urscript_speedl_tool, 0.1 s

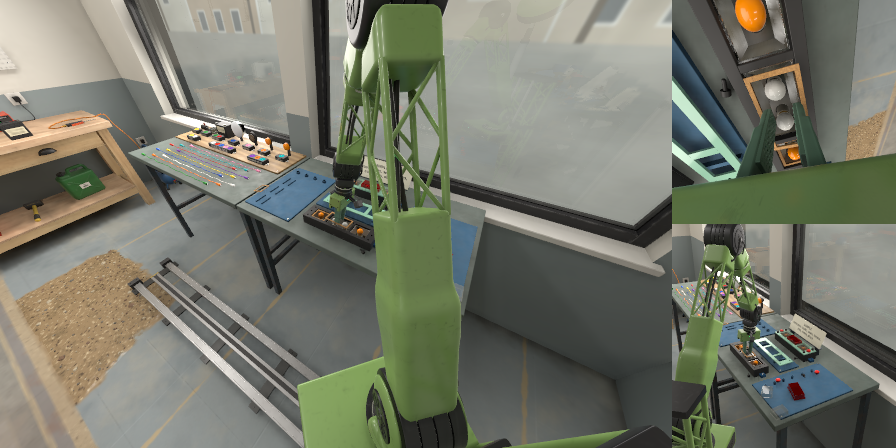R 13 604 685, -10 99 -5, -52 -10 -85, 24. Base. Head -16 42. Camera 1474, 0 67 74, 100 0 0

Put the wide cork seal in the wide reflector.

speedl(in_tool([0.002, -0.001, 0.025, 0.00, 0.00, 0.00]), a=5)
rq_move(191)
set_base([0.000, 0.000, 0.00])
set_head([0.00, 0.00])
